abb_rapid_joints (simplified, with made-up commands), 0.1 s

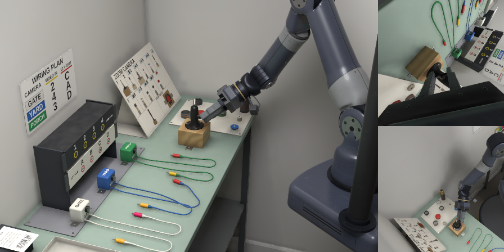R joints 2 45 100 85 52 -88, 534 159 87, 32 77 -55, -44 63 64, 30. Torso joints 406. Camera -671 1115 912, 70 -52 -49, -60 -80 0
MoveAbsJ [2.0,45.0,100.5,85.0,52.1,-87.7], v10, fine, tool0;
g_MoveTo 29.9;
Set_torso [405.7];

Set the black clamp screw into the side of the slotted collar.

MoveAbsJ [3.8,47.8,98.3,84.8,58.3,-84.0], v150, fine, tool0;
g_MoveTo 24.9;
